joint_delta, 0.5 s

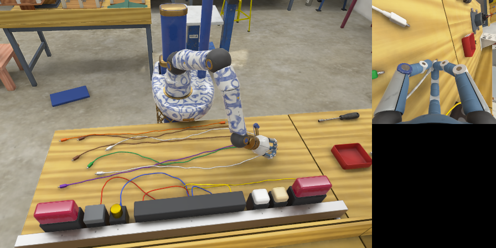R joints -26 54 0 96 -98 -53 95, 455 410 43, -17 80 -58, 77 47 43, 6, tips 0 -13 146, 6 3 143, -10 9 146. Torso joints 525. Base. Camera 1137 -112 962, -69 10 -72, 13 99 2

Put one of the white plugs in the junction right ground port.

R500493499502495497507494t500503499i503501502m500495499
